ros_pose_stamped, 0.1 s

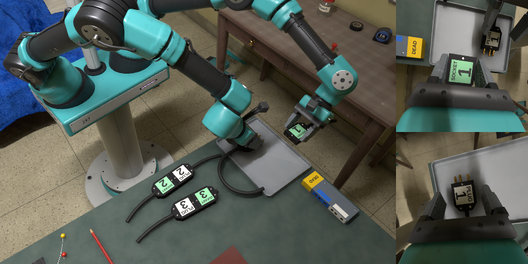R 640 161 861, 11 64 -76, 98 -18 -1, 75. L 750 251 899, -11 -65 -75, -99 17 0, 55. Camera 973 -386 1621, -46 44 -77, 69 72 0
right_pose: {position: {x: 0.6397, y: 0.1612, z: 0.8605}, orientation: {x: -0.721, y: -0.601, z: -0.263, w: 0.223}}
right_gripper: {position: 0.0753}
left_pose: {position: {x: 0.7497, y: 0.2506, z: 0.8994}, orientation: {x: 0.605, y: -0.714, z: 0.227, w: 0.270}}
left_gripper: {position: 0.0546}

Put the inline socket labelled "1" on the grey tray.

right_pose: {position: {x: 0.6253, y: 0.1294, z: 0.8968}, orientation: {x: -0.741, y: -0.585, z: -0.257, w: 0.206}}
right_gripper: {position: 0.0828}
left_pose: {position: {x: 0.7494, y: 0.2010, z: 0.8995}, orientation: {x: 0.605, y: -0.714, z: 0.227, w: 0.269}}
left_gripper: {position: 0.0446}
